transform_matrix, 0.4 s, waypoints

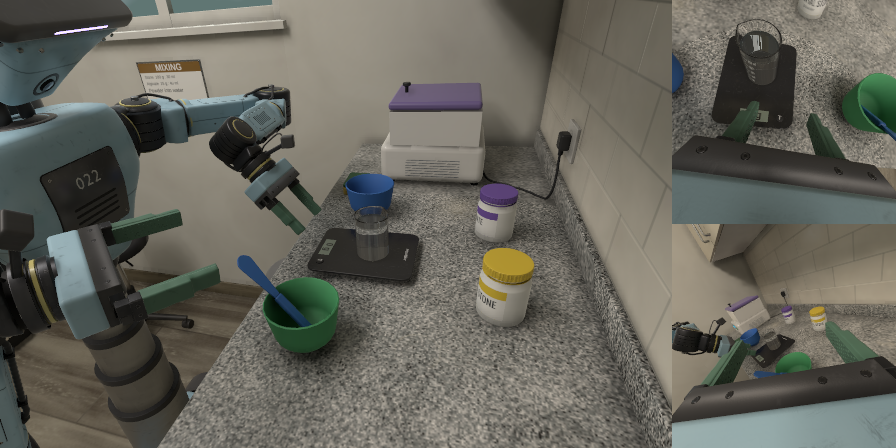R 408 -151 278, 61 79 -7, 78 -61 -14, 110. L 405 189 121, 67 -6 -74, -9 -100 -1, 68. Camera 687 -447 506, -28 82 -50, 96 28 -8
right matrix: 0.150 0.778 0.610 0.408 -0.029 -0.613 0.789 -0.151 0.988 -0.136 -0.070 0.278; gripper: 0.110
left matrix: 0.741 -0.091 0.665 0.405 -0.072 -0.996 -0.056 0.189 0.667 -0.006 -0.745 0.121; gripper: 0.068

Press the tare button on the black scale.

right matrix: 0.151 0.778 0.610 0.408 -0.029 -0.614 0.789 -0.151 0.988 -0.137 -0.070 0.278
left matrix: 0.742 -0.091 0.664 0.404 -0.072 -0.996 -0.057 0.189 0.666 -0.006 -0.745 0.132; gripper: 0.110
